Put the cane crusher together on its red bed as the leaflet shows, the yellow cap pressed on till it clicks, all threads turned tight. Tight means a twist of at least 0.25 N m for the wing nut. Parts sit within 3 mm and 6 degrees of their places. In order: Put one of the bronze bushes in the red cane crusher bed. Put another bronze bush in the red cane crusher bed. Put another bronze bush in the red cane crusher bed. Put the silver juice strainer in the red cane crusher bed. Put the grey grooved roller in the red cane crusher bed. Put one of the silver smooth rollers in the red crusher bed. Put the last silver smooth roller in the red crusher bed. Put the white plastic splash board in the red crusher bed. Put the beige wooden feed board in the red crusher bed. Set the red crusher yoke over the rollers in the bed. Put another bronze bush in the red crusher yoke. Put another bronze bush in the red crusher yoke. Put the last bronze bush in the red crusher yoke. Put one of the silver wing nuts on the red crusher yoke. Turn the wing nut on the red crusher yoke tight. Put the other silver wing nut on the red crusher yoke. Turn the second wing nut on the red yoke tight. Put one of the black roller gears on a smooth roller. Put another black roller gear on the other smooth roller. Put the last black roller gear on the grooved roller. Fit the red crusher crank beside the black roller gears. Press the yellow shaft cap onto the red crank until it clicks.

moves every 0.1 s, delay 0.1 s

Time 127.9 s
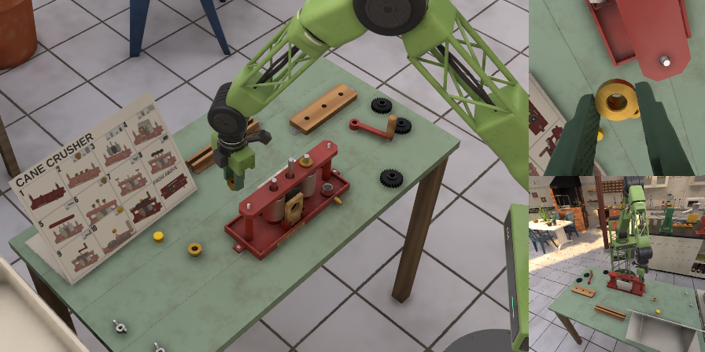C548 R485833537500600500562500421032e556683518

R539480518500496500500
R544484521500495499500
R546488523500495499500
R545491522500495500500
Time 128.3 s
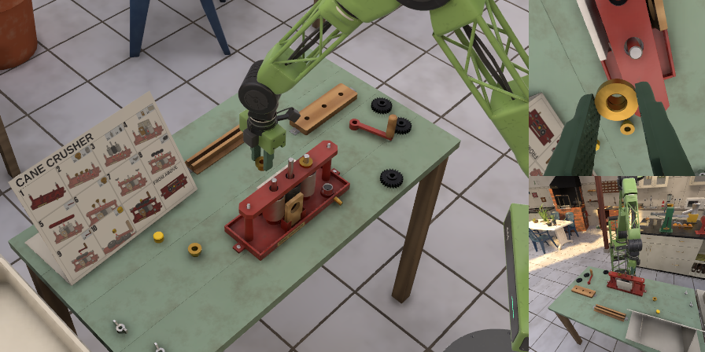C548 R502825546500600500567500426032e569673522

R540494519500496500500
R527501513500497499500
R514507507
R505507502
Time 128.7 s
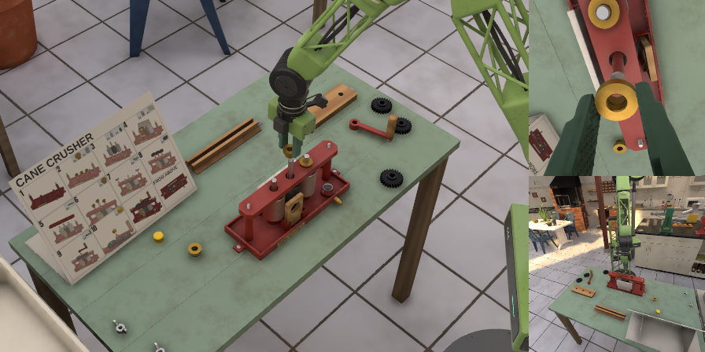C548 R517824553500600500571500430032e579667527

hold
hold
hold
hold
hold
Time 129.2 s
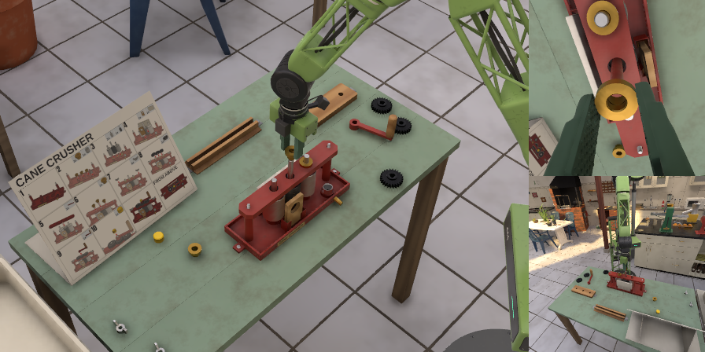C548 R517825553500600500571500430032e579668528

R500501500
R499503500
R499504500
R499505500
R500505500
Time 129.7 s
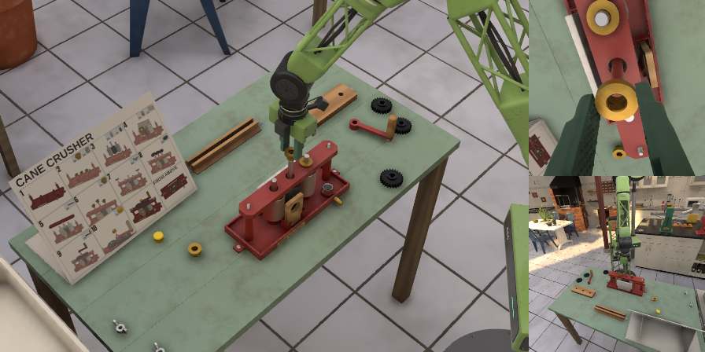C548 R517827553500600500571500430032e578668528

R500505500
R501506500
R500506500500499500500
R500506500
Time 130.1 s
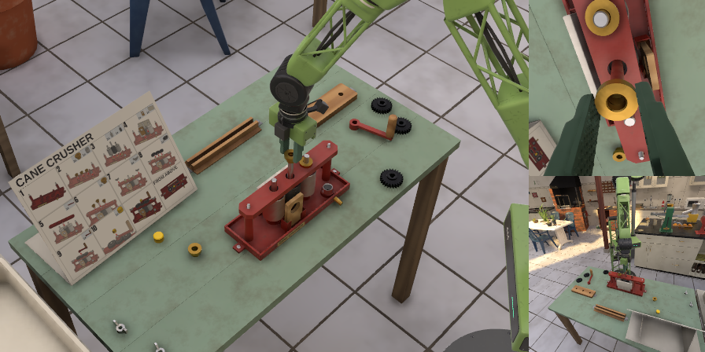C548 R517829553500600500571500430032e576669529

R500505500500500500500
R500505500
R500506500
R500506500
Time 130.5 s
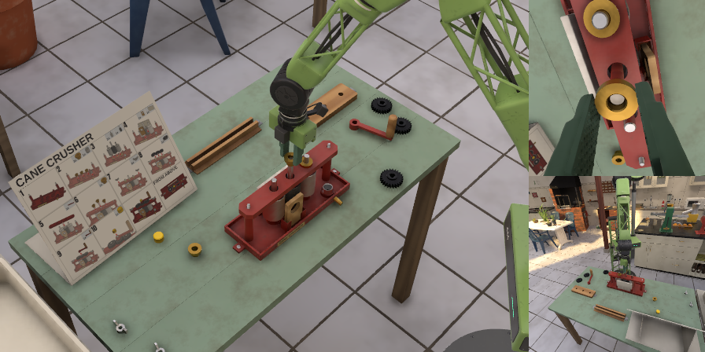C548 R517831553500600500571500430032e575671529

R500505500
R500505500
R500505500
R500506500
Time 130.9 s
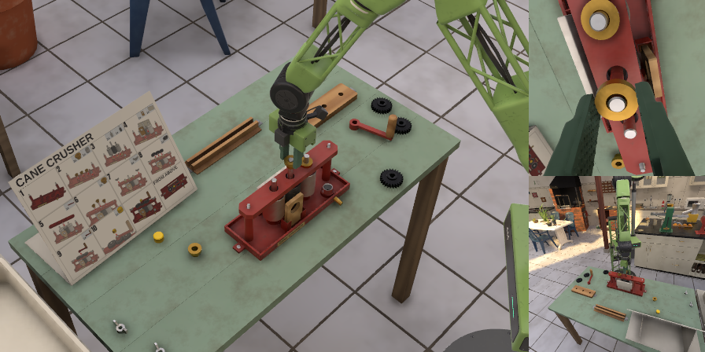C548 R517834553500600500571500430032e573672530

R500505500
R500506500
R500506500
R500506500
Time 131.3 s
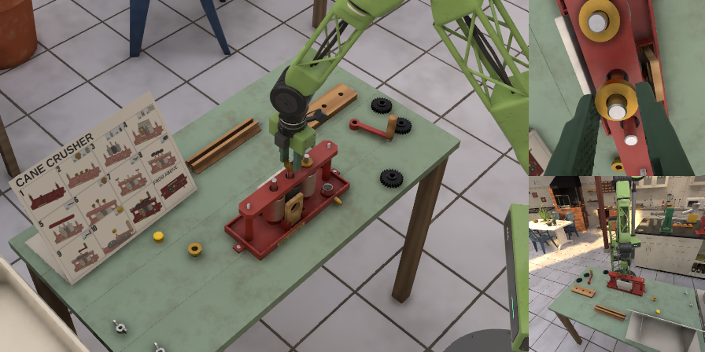C548 R517836553500600500571500430032e571674531

R500505500
R500505500
R499505500
R499505500
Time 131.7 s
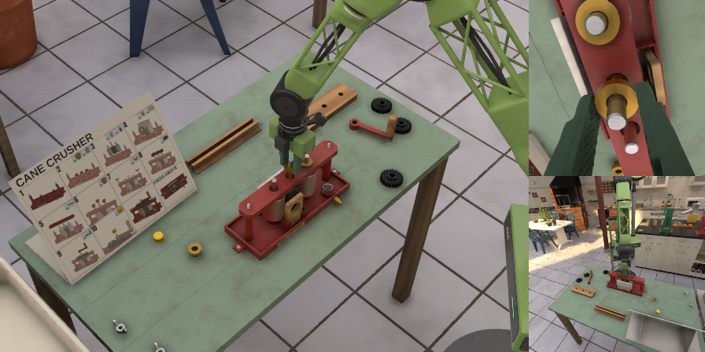C548 R517839553500600500571500430032e570675531

R500505500
R500506500
R500506500
R500506500
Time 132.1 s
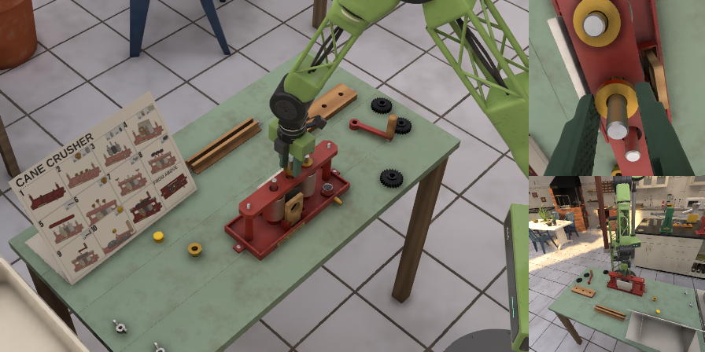C548 R517841553500600500571500430032e568677532

R500505500
R500505500
R500505500
R500506500
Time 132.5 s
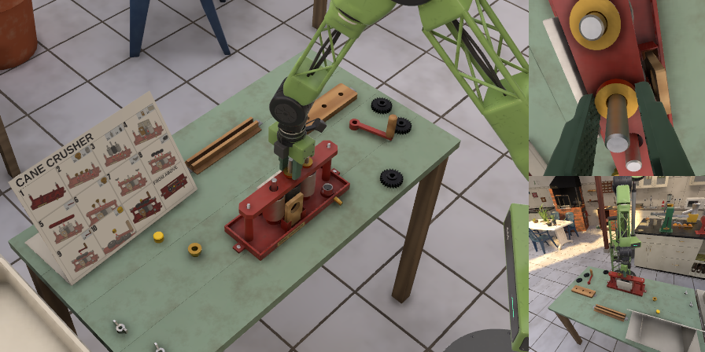C548 R517844553500600500571500430032e566678533

R500505500
hold
hold
R500501500500500500511
